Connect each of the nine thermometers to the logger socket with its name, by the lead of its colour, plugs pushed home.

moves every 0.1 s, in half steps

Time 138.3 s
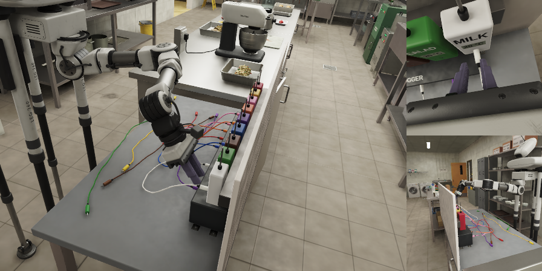C533 R509633405553583482469500405023e478584507

R478482600500484500500
R482494615500478500500
R489504623500474500500
R494508624501472502500
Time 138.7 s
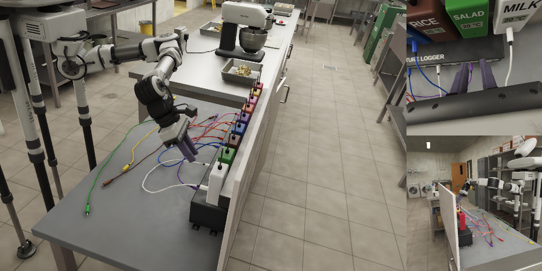C533 R506630424555583488479500402023e478580524

R500514624501472502500
R503516625501472502500
R505520625500472500500
R506520624500472500500
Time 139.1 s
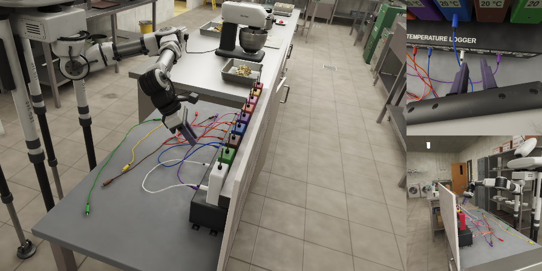C533 R506633449556583498498499400023e476580543

R508524622503472501500
R510524621503472501500
R510526621501472502500
R512526620500472500500
